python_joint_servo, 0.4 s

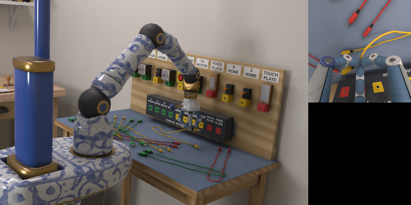R joints 0 40 6 87 -7 50 -34, 597 33 75, 6 -3 -100, 72 69 2, 2, tips 0 -7 133, 9 5 132, -7 5 134. Torso joints 577. Base. Camera -678 -1105 582, 66 72 -23, 75 -66 7
arm.servo_j([-0.004, 0.701, 0.106, 1.519, -0.131, 0.875, -0.600])
arm.gripper.move(0.002)
arm.move_thumb(0.000, -0.007, 0.133)
arm.move_index(0.009, 0.005, 0.132)
arm.move_middle(-0.007, 0.005, 0.134)
torso.move(0.577)
base.move(0.000, 0.000, 0.000)

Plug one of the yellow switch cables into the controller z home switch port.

arm.servo_j([0.012, 0.641, 0.227, 1.600, -0.264, 0.856, -0.995])
arm.gripper.move(0.000)
arm.move_thumb(0.000, 0.000, 0.128)
arm.move_index(0.001, 0.001, 0.126)
arm.move_middle(0.004, -0.002, 0.125)
